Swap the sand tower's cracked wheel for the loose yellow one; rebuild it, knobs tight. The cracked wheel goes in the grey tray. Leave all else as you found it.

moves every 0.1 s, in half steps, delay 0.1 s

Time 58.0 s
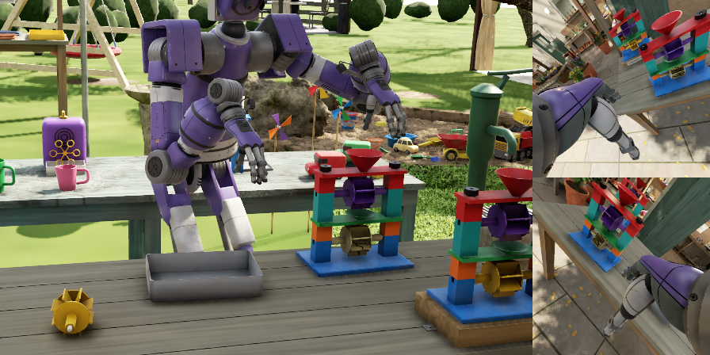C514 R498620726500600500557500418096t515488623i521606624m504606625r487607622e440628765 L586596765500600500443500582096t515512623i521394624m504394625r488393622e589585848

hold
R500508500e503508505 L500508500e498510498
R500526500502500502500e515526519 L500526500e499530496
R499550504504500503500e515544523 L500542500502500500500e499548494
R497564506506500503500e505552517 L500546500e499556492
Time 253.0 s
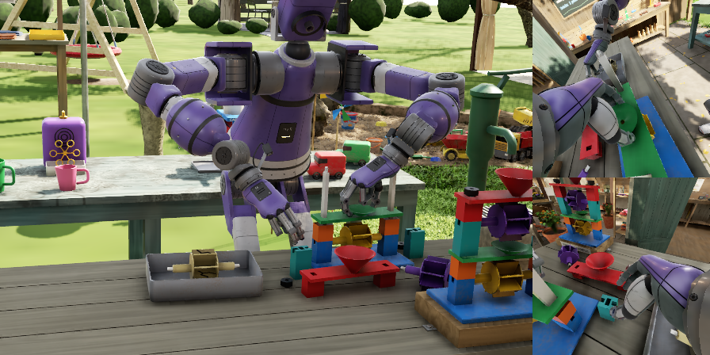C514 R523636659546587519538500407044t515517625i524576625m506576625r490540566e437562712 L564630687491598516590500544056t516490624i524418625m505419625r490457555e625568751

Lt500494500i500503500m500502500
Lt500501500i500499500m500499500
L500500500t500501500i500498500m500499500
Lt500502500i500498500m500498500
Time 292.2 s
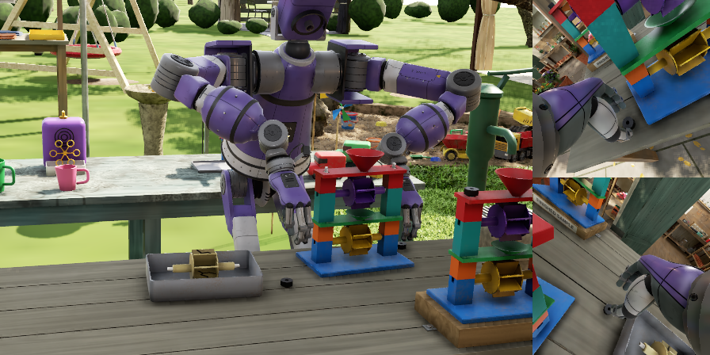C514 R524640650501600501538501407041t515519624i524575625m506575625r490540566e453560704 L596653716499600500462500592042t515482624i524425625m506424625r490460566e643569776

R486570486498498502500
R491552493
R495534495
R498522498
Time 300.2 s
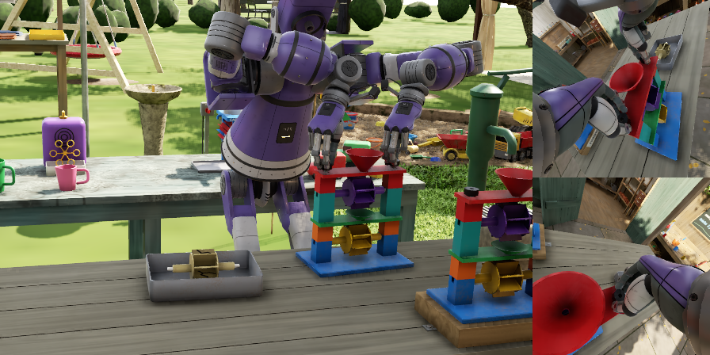C514 R542601681500600500451500413026t515526624i524566625m507568625r490544556e482532705 L584600697500600500542500591026t516474625i523434625m506432625r490457556e642547777

R500500500500452500500r500499505 L500502500500452500500t499507499r500501505e493482493
R500500500500438500500r500499505e445496504 L498500500500438500500t500502500r500501506
R498498500500426500500r500499505 L498498500500426500500i500498500r500501505
R498498500500416500500 L498500500500416500500r500501504
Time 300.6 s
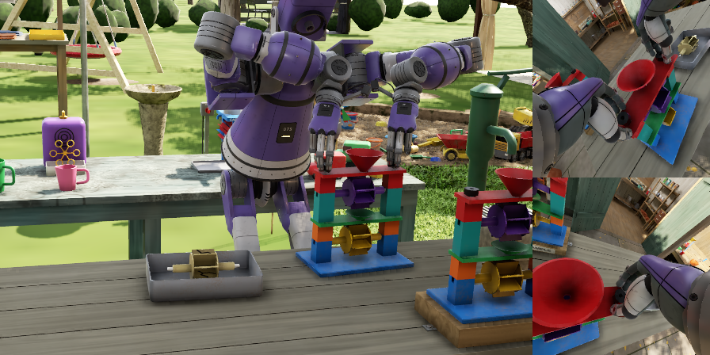C514 R543601681500600500486500401039t515520624i524574625m507574625r490542562e471532705 L585600697500600500508500600039t515481624i523427625m506426625r490459562e639543774

R500500500500410500500t500504500i500498500m500497500r500499503e413520511 L498500500500408500500t500497500i500501500m501502500r500501503e459474441
R500500500500408500500t500505500i500496500m500495500 L498500500500408500500t500495500i500503500m501504500
R500500500500408498500i500496500m500495500 L500500500502408500500t500495500m500504500r500500501
R498498500502412498500t500504500i500496500m500495500e439524513 L500500500502410500500t500496500i500503500m500504500e438484434
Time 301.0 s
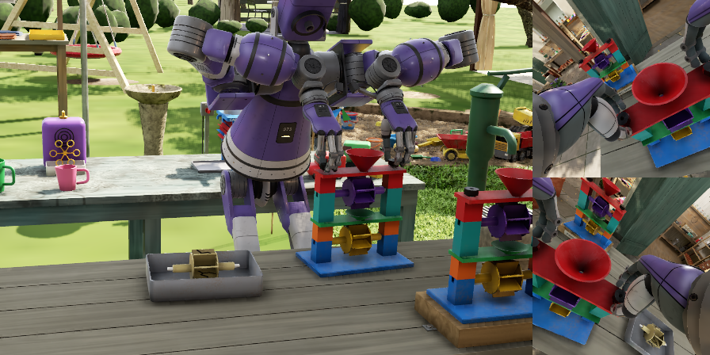C514 R543601681499600500548500412032t515524624i524571625m507571625r490540566e455537707 L584600697499600499447500585033t515477624i523429625m507429625r490460566e630539762

R498500498502418498500t500504500i500496500m500495500 L500500500502416498500t500496500i500503500m500504500
R500498498500430498500i500496500m500494500 L500500500500430498500t500496500m500504500
R500500498498444498500t499504500i500496500m500494500 L500502502502444500500t500496500i500503500m500504500e461496466
R500500500500460500500t499499500i500496500m500500499 L500500500500460500500t500501500i500503500m500504500
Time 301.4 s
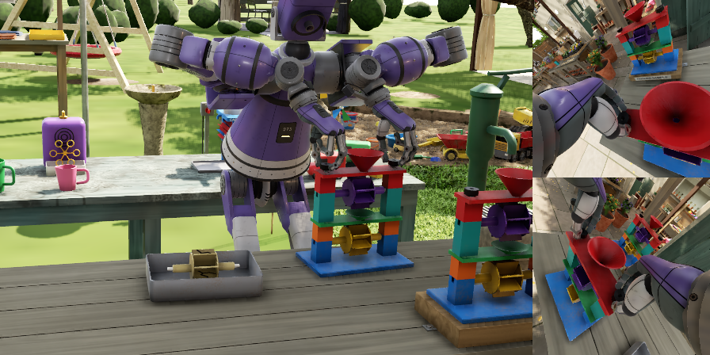C514 R542601681500600500586500450023t516527624i524566625m507565626r490540566e449542708 L584600697500600500410500544025t515473624i523432625m506434625r490460566e621538752

R500500500500474500500i500496500 L500500500500476500500m500504500e476488486
R500500500500494500500i500496500 L500502500500494500500i500503501m500499500
R500500500500512500500t499501500i499500500 L500500500500512500500i500503501m500499500
R500500500500532500500t500508498i499499499m499497499r500500499e503478505 L500500500500532500500i500504500
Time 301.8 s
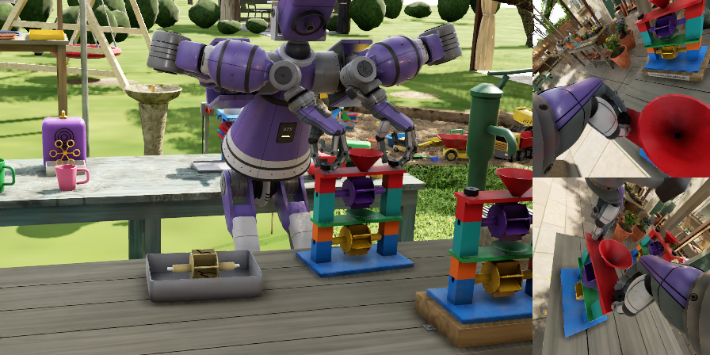C514 R543600681500600500592500461023t515526625i524563626m507565625r490540566e448543708 L585601697500600500405500532024t515474624i524435626m507435625r490460566e619536751

R500500500500546500500t501510498i499497499m499496499r500500497 L500500500500548500500t500496499i500502499m500503499
R500500500500562502500t501509498i499496499 L500500500500564500500t501490498i499504498m500505498r500500497
R500500500500574502500t501510498i499495499m500496499r500500497 L498500500500574500500t501491498e549502548
R502500500500584500500t501511497i499494498m500494498r500500497 L500500500500584500500t500491498i499505499m500504499r500500497
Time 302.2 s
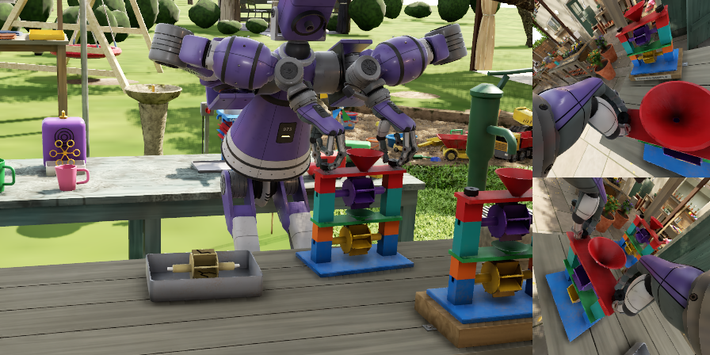C514 R542601681499600500573501432020t515528624i524563625m506565625r490540563e452538708 L585601697500600500423500564021t515472624i523436625m507436625r490460565e626537758

R500500500500592500500t501513497i499493498e567472488 L500498500500590500500t500490498i500507499m499505499r500500497
R502500500500594500500t502515496i499493498m500493498r500500497 L500500502500592500500t500488497i500508498m499505498r500500497
R500500500500594500500t503516495i499492497m500492497e586474491 L500500502500592500500t500486496i499508497m500506497r500500497e549522564
R500500500500588500500t503517495m500491497r500501497 L500500500500588502500t501485496i498509497m500507497r500500497
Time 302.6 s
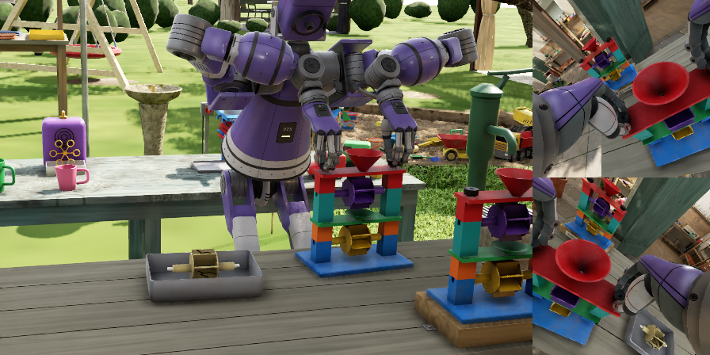C514 R542601681500600500518500402019t514529624i524562625m506564625r490540560e467532706 L584601697500600500476500597020t515471624i524436626m506437625r490460561e637541771

R500500500500582500500t502513496i499494498m500493497 L500498500500582502500t501488497i499507498m500505498
R502500502500570500500t500504499i499498500m500498499r500500501 L500498500500568502500t500496499i500502500m500502500r500500501
R502500502500558500500t500499500i500501500m500501500e557496499 L500498500498558500500t500501500i501500500m500499500e510512516
R502500502500540500500t500499500i500501500m500501500 L500498500498540500500t500501500i500499500m500499500
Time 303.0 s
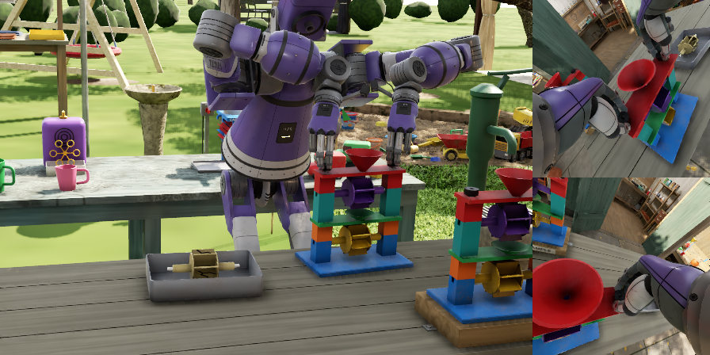C514 R542601681500600499464500407020t513528624i524563625m507565625r490541558e480531705 L584601697499600500529500596021t515472624i524435626m506436625r490460560e641545777

R500500502502526500500t500498500i500502500m500501500 L500500500500526500500t500502500i500498500m500498500
R500502502502506500500t500497500i500502500m500502500 L500500500500506500500t500502500i500497500m500497500
R500502500500488500500t501494500i500507500m499505500r500500501 L500502500500488500500t500505500i500493500m500494500r500500501
R500500500500468500500t501493500i500509500m499508500r500499504 L500502502500468500500t500506500i500493500m500492500r500500503
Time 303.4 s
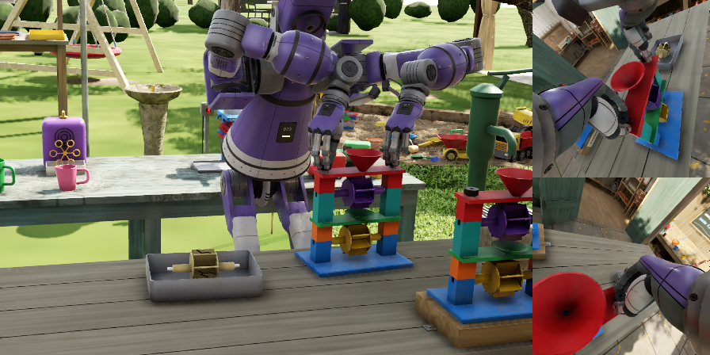C514 R543601681500600500452500412026t513526624i524565625m507568625r490541559e482531705 L584600697500600500542501591026t515474624i524432626m506433625r490460561e642545778

R500500500500452500500m500505500r500499505 L500502502502454500500r500500504
R498500500500438500500r500500504e443498503 L500500500502438500500r500500504e483476481
R498500500500426500500t501499500r500500503 L498500500500426500500
R498498500500416500500 L498498500500416498500
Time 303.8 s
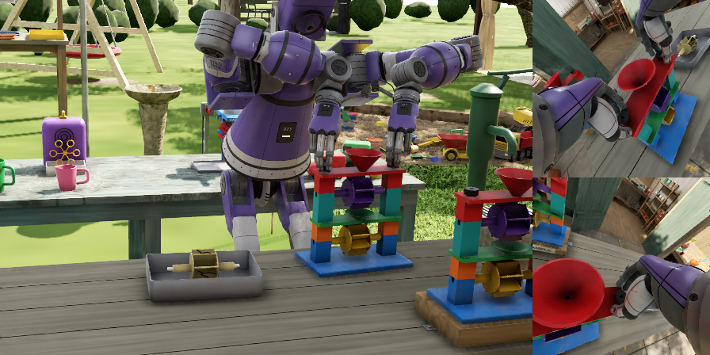C514 R543601681500600500486500401039t514520624i524574625m507574625r490540565e471532706 L585601697499600500507500600038t515480624i524426626m506426625r490460565e639541774

R500500500500412500500t501503500i500498500m500497500r500500501e416518509 L498498500500410500500t500497500i500504500m500502500r500500501e456472443
R500500500502408500500t500505500i500495500m500495500 L500500498500406500500t500495500i500506500m500505500
R500500500502408498500m500495500e427522515 L500502500500406500500i500506500
R498500500500410498500t500504500i500495500m500495500 L500500500500410498500t500496500i500506500m500505500
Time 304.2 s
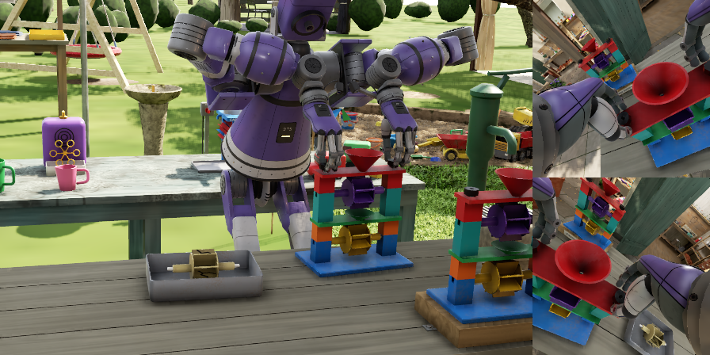C514 R543601681499600500548501412032t515523624i524570625m507571625r490540566e455536708 L585601697499600500446500584031t515476624i524431626m506430625r490460566e630537762

R498500498500420498500t500503500i500495500m500495500 L498500500502418498500t500497500i500506500m500505500e440486442
R500500498500430498500t500503500i500495500m500495500 L498500500502430500500t500497500i500506499m500505500
R500500498500444498500t500503500i500495500m500495500 L500500500500442500500t500496500m500505500
R500500498500460500500t500498500i500495500m500495500 L502502502500460500500t500501500i499501499m500505500
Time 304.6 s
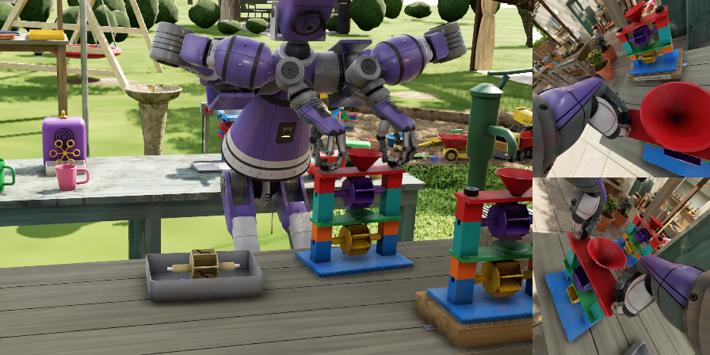C514 R542601681500600500587500450024t515526624i524564625m507565625r490540566e449541709 L584600697499600500410500544022t515473624i525436626m506435625r490460566e620535752

R500500500500476500500i500495500m499500500 L500502502502476500500t500499500i499501500m501500500
R500500500500494500500i500497500m500501500 L500502500502496500500t501492498i499504499m500502499r500500499
R500500500500512500500t500508499i499497499m500496499r500500499 L498500500500512500500t501486496i499507498m500504497r500500497
R500500500500530500500t500514497i498495498m500493497r500500497e506478503 L500500500500532500500i499508498m499505498e517494519
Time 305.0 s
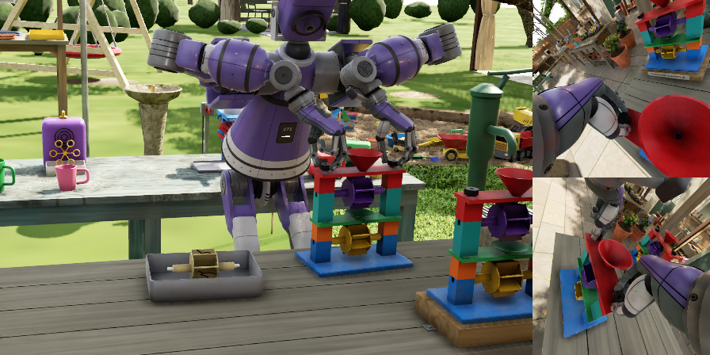C514 R543601681500600500592500461023t516524624i524561626m506564626r490540566e448542708 L584601697500600500405500532021t515473624i524437625m507437625r490460566e619536751

R500500500500546500500t500510498i499497498m500495498 L500500500500548500500m500505498r500500497
R500500502500562500500t501510498i499496499m500495498r500500497 L500500500500562500500t501488497r500500497
R500500502500574502500t502512497i499495498m500494497r500500497 L500500500500574500500r500500497
R500500500500584500500t502513497i499494498m499492497r500500497 L500500500500584500500r500500497e557508560
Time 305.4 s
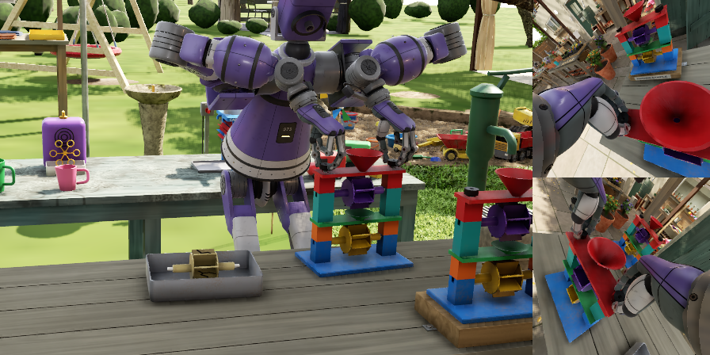C514 R542601681500600500573500431020t515527624i524561625m507563625r490540562e452537708 L584601697500600500423500564020t515472624i524437626m507437625r490460561e626536758

R502500500500590500500t502515496i499493497r500500497 L500500500500588500500
R502500500500594500500t502517496i499492498m499491497r500501497e581470488 L500500502500592500500r500499497
R502500502500594500500t503518495m500490496 L500500502500594502500t501486496i498509497m499506498
R502500502500590500500r500501498e588478494 L502500502500588502500t501487497m499505498r500499498e540526557
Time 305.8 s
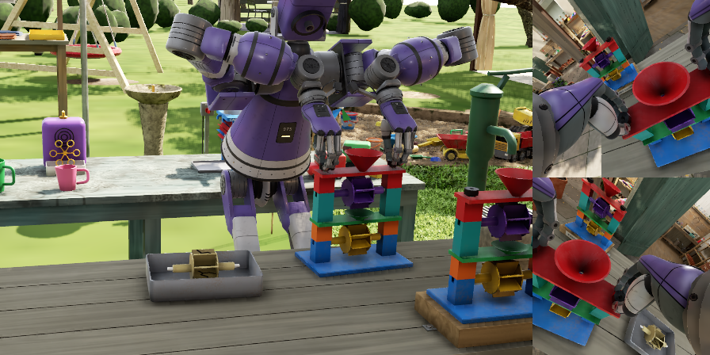C514 R542601681500600500517500401019t514527624i524560625m506563625r490541558e467532706 L584601697500600501476500597020t515472624i524437626m507437625r490459558e637540771

R502500502500582502500r500501498 L502500500500580502500t501485496m499506498r500499499
R502500502500570502500 L500498498498570500500t502483496i499510497m500506498r500499499
R502500502502558502500t502513497i499494498m500492497 L500498498498558500500t501487497i499508498m500505498
R502500502502540500500t501504499i499498499m500497499r500500501 L500498500500540500500t500495499i500503499m500501499e505506507
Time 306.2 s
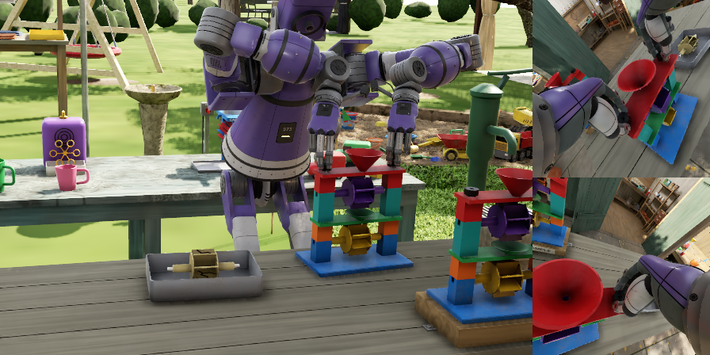C514 R542601681500600499464499407019t515527624i524560625m506563625r490542556e480530706 L584601697500600500530500595019t515472624i524437625m506438625r490458556e641545777

R502500502502526500500t500499500i500501500m500501500 L500498500500526500500t500501500i500499500m500499500r500501501
R502500502500512500500t500499500i500501500 Li500498500m500498500
Rt500498500i500502500m500501500 L500500500500504500500t500501500i499498500m500498500
Rt500498500i500502500m500502500 Lt500502500i499497500m500497500
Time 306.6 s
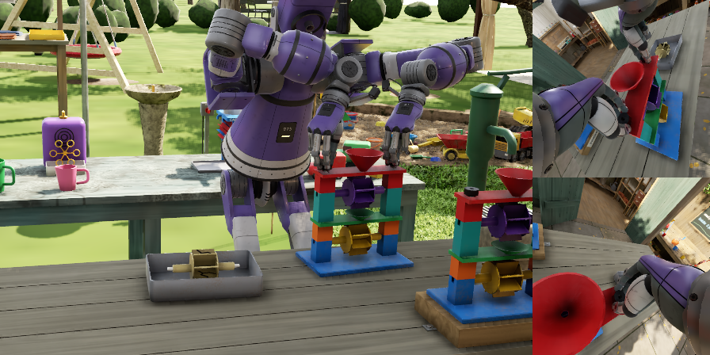C514 R543601681500600499449499414023t514526624i524562626m506565626r490542557e484531705 L584600697500600500545500590023t515474625i524435626m506436625r490459557e642545778

R500500500502500500500t500495500i500507500m500506499r500499501 Lt500505500i500493500m500493500r500500501
Rt501493500i500512500m500510499r500499505 L500500500500500500500t500507500i500492500m500492500r500501505
Rt501496500i499509500m500507500r500499506 Lt500504500r500501506
Rr500499506 Lm500497500r500501506
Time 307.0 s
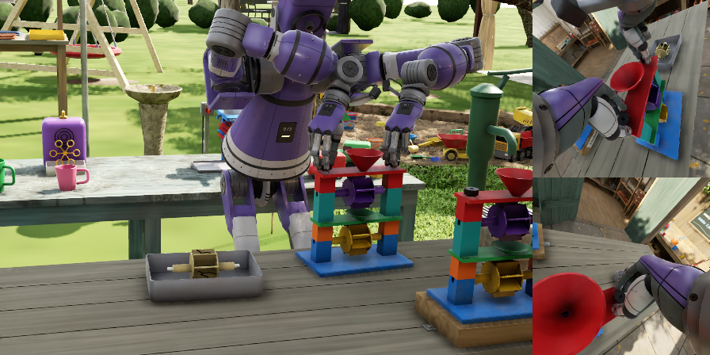C514 R543601681500600500449500414037t514520624i524572626m506573625r490541560e484531705 L584600697500600500545500589036t515480625i524428626m506429625r490460560e642545778

R500500500500496500500r500500504 L500502500500496500500r500500504
R500500500500490500500 L500502500500490500500
R500500500500478500500m500499500e481492503 L500502502500478500500
R500500500500462500500r500500501 L500500502500464500500m501499500r500500501
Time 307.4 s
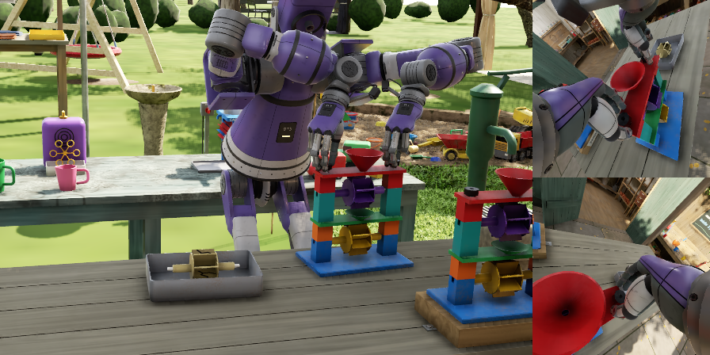C514 R543601681500600500453500412039t515520624i523574626m507574626r490540565e482530706 L585601697500600500540500591038t515480624i523426626m506427625r490460565e641545778

R498500502500446500500 L498500502500448500500
R498500500500432500500 L498500500500434500500e481476477
R498500500500420498500e422508506 L498500498500422500500
R500500500500412498500 L500498498500416500500
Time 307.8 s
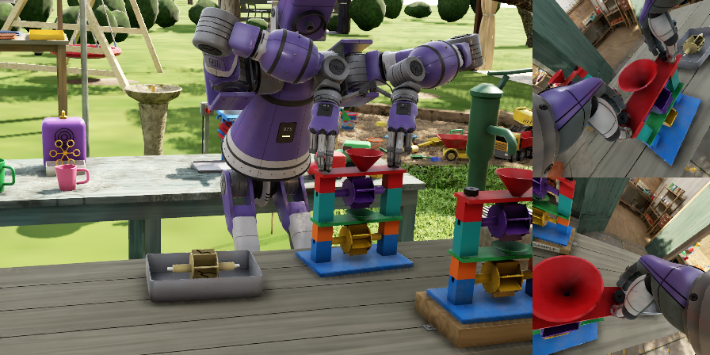C514 R543601681499600500493500400039t515520624i523574626m506574626r490540566e470531706 L584601698500600500502500600039t515480624i523426626m507426625r490460566e638540773

R500498500500408500500t500505500i500495500m500495500 L500500500500412500500t500495500i500506500m500505500
R500500500500406500500e419526512 L500500500500408500500e445474435
R498500500500408498500i500494500m500494500 L498500500500410500500t500495500i500506500
R498500500500414498500t500503500i500494500m500494500 L498500500502418500500t500495500i500506500m500505500
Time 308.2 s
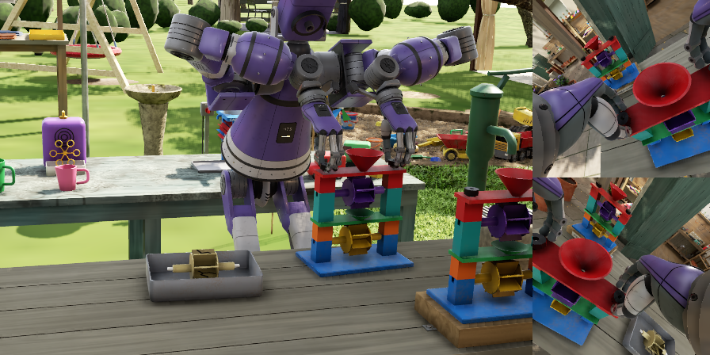C514 R543601681499600500555500416030t515524624i523569626m506569626r490540566e454536708 L585601697500600499443500582030t515476624i523431626m507430625r490460566e629536761

R500500498500426500500t500503500i500494500m500494500 L498502500502428500500t500496500i500506500e447490449
R502500498500438500500t500503500i500494500m500494500 L500500500502438500500t500495500i500506500m500505500
R500500498500452500500t500504500i500494500m500494500e488514500 L500500500500452498500t500495500i500501500m499500500
R500500500500466498500t500502499i500498499m500498499 L500500502500470500500t501495499i500503499m499502499r500500499
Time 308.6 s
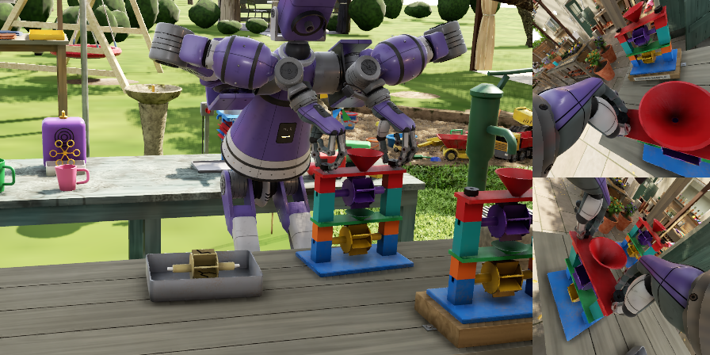C514 R543601681500600500588500453022t515526624i524563626m506562626r490540566e449540709 L584601697499600500411500546022t514472625i524437626m507434625r490460566e620535753

Rt500510498i499495498m500496498r500500498 Lt502489497i499506498m499505498r500500497
R498502500500502500500t500517495i499492497m499493496r500500497 L500502500502504500500t503484495i498509497m500508497
R500500500500522502500t500519495i499491497m499492496r500500497 L500500500502520500500r500500497
R500500500500538502500i498489497m500491497r500500497 L500500500500538500500t502487496i499508498m500507498r500500497
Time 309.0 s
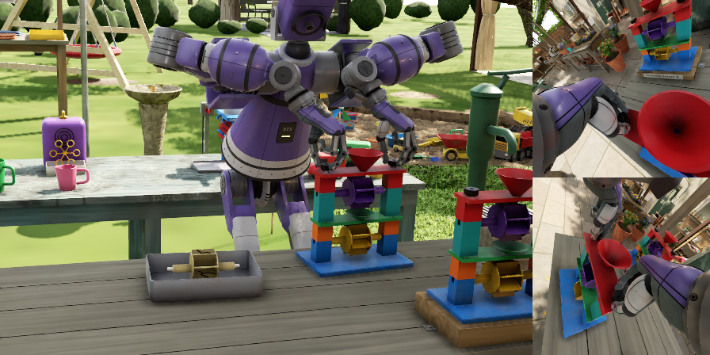C514 R542601681500600500592500460019t516527624i524563626m506561625r490540564e449540709 L584601697500600500408500540019t515470624i524437626m506435625r490460563e620535753

R500500500500552500500t501512497i498492498m500494498r500500497 L502500500498552500500r500500497
R500500500500564500500r500500497e524470500 L500500500500566500500t500487496r500500497e544502543
R500500500500576500500r500500497 L500500500500576500500r500499497
R500500500500584500500t503514496r500501497 L500500500500584500500r500499497
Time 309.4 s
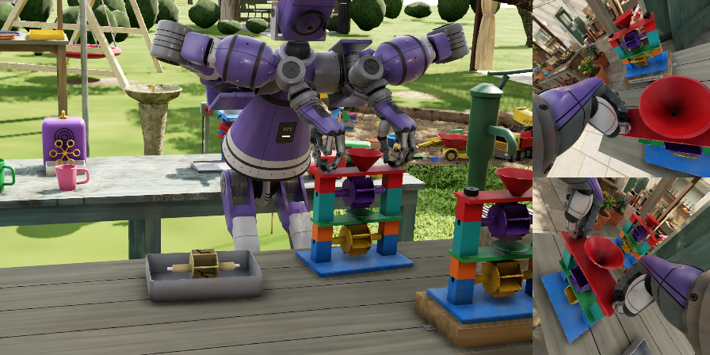C514 R542601681500600500569500428019t514527624i524563626m506561625r490540560e454535709 L584601698500600500431500573019t516471624i524438626m506435625r490460560e628536761

R502500500500590500500t503515496i499491497m500493497r500501497e568470490 L500500500500588500500t499486496e555520563
R502500500500592500500t503517496i499490497m500492497 L500500500500590502500t499485496i498509498r500499498
R502500500500588500500t504518495r500501498e584474493 L502500500500588502500t500483495i498509497m500507498
R502500500500582500500i498490497 L502500500500582500500t500481494i498510496m500508497r500499499
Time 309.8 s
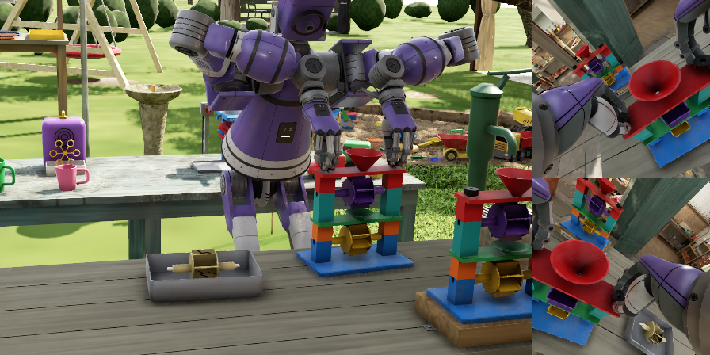C514 R542601681500600500514500401019t513527624i524562625m506561625r490541557e468530707 L584601698500600500487499599019t515471624i524438626m506435625r490458557e638541773

R502500502502574500500t502509498i499495499m500496499r500501500 L500500500498572500500t500490497i499505498m500504498
R502500502502562500500t500500499i499500500m499500500r500499501 L500500500500560502500t500501500i500500501m500500499r500501501
R502500502500548500500t500499500i500501500m500501500e546496501 L500500498500548502500i500499500m500499500r500501501e507508509
R502502502500532500500t501498500i500502500m500501500 L500500498500532500500t500501500i500498500m500498500
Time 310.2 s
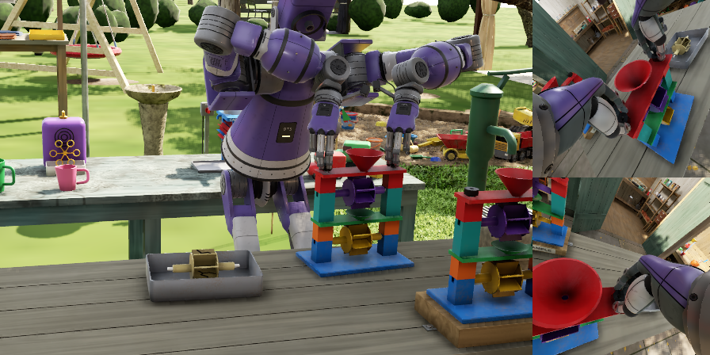C514 R542600681500600500465500406021t513526624i524563626m506562626r490542557e480529706 L584601698499600500535500594021t516473624i524437626m506435625r490458557e641544778

Rt501498500i500502499m500502499 Lt499501500i500497500m500497501
R500502500502496500500t501497500i500503499m500502499 L500500500500496500500t499502500i500497500m500497500
R500500500502478500500t501493500i500509500m500511499r500499503 L500500500500480500500t499508499i500490499m500492500r500501503
R500500500500462500500t501495500i500509500m500510500r500499506 L500502502500464500500t499508500m500494500r500501506
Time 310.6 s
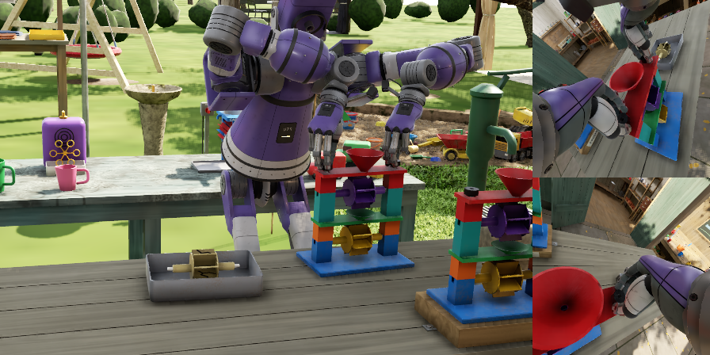C514 R543601681500600500459500409027t514523624i524566625m506565625r490541557e481529706 L584601697499600500541500591027t515475625i524434626m506432625r490459557e641544778

R500500500500448500500t501497500m500507500e451498502 L500502502500448500500t500504500i500493500
R498500500500434500500r500500505 L498500500500434500500r500500505
R498500500500424500500r500500504 L498498500500424500500r500500504
R498500500500416500500e418518507 L498500500500414500500e463470450
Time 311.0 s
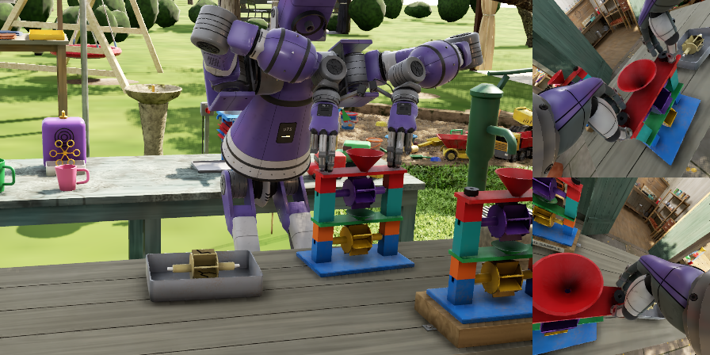C514 R543601681499600500498500400040t515519624i524574625m506574625r490540564e469530707 L585601698499600500503500600039t515480624i524426626m506427625r490460564e638541774

R500500500502412498500t500505500i499496500m500495500 L498500498500410500500t500494500i500506500m500505500
R500500500502410498500e425522513 L500500498502408500500t500495500
R500500500500414498500i500496500m500495500 L500500500502412500500t500495500i500506500m500505500
R500498498498420498500t500503500i500496500m500495500 L500500500502418498500t500496500i500506500m500505500e441482440
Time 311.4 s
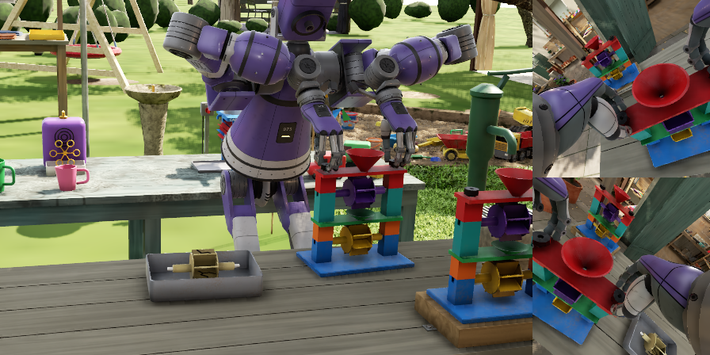C514 R542601681499600500557501418032t515523624i523571625m506570625r490540566e454535709 L584601697499600500443500582030t515476624i524431626m506431625r490460566e629536761

R500500498500428500500t500503500i500496500m500495500 L500500500500428498500t500496500i500506500m500505500
R500500498500440500500i500496500m500495500 L500500500500440498500t500496500i500506500m500505500
R500500500500452500500t500503500i500496500m500495500 L500502502500452500500t500496500i500501500m501500500
R500500500500468500500t500503500i500496500m500495500 L498502502502468500500t500499499i500502499m500501499
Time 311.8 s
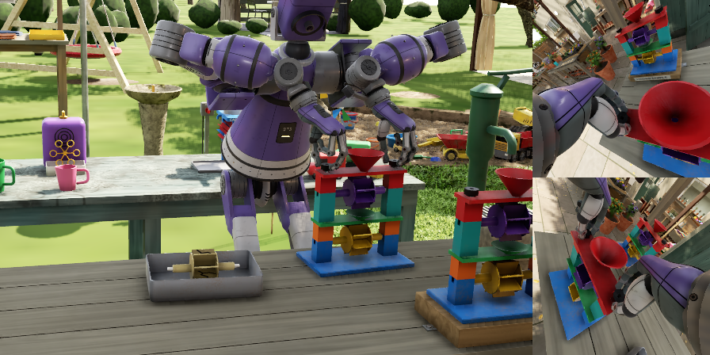C514 R543601681500600500589500454024t515526624i524566625m506564625r490540566e449540709 L585601697500600500411500546021t515472625i524437626m506434626r490460566e620535753

Rt500504500i500496500m500495500 L498502502502486500500t501493498i499505498m500505498r500500499
R500500500500504500500i500499499m500499499 L500500500500504500500t502487496i498509498m499510497r500500497
R498500502500522500500t500510498i499496499m500497498r500500498e503482505 L500500502500522500500t502483495i498509497m500511496e512492514
R498500502500536500500t501517495i499493498m500494497r500500497 L500500502500538500500t502483495r500500497
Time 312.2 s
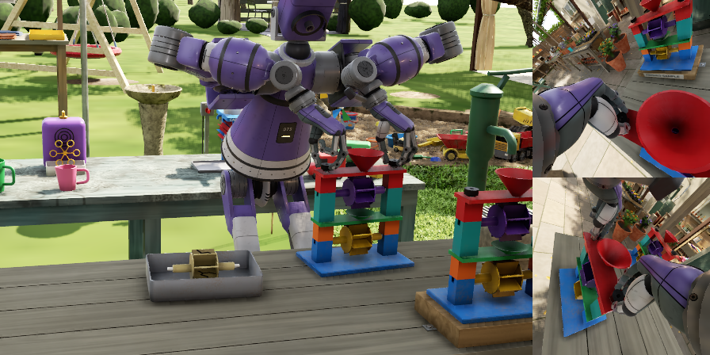C514 R543601681500600500591500459021t515527625i524564625m506562625r490540566e449539709 L584601697500600500408500540018t516470624i524438625m506435625r490460564e620534753

R500500502500552500500t502517495i499492498m500492497r500500497 L500500502500552500500t501483495i499509497r500500497
R502500500500566500500t503518495i499490497m499490496r500500497 L500500500500566500500t500486496i499507498m499508497
R502500500500576500500r500500497e539470496 L500500500500576500500t500484495i499508498m499509497r500500497e552508553
R502500500500584500500r500500497 L500500500500584502500
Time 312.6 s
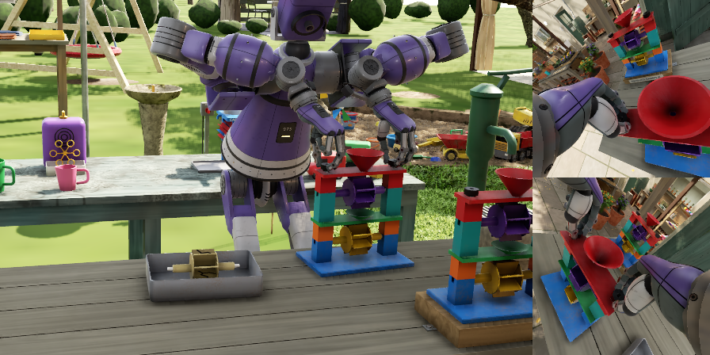C514 R542601681500600500569500427018t514529624i524563625m506561625r490540562e454534709 L584601698500600500431500573018t516470624i524439625m506436625r490460561e628535761

R502500500500588500500r500500497 L502500500500588502500r500499497
R502500500500590502500e580472490 L502500498500590500500t500483494e549524562
R502500500500588502500r500501498 L502500498498586500500
R502500500500584502500 L500498498498582502500r500499499
